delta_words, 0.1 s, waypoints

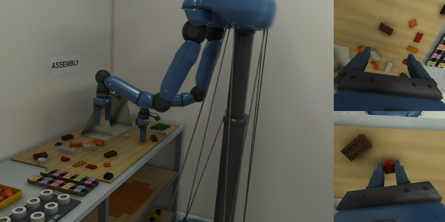R -105 648 1875, 0 100 1, -12 1 -99, 30. L -301 485 1632, 0 100 0, -33 0 -94, 94. Base. Camera 690, 1 25 97, 100 -6 0

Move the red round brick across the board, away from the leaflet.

R right 1 down 13 near 3 tipaway 0 close 30 L right 0 B500500500
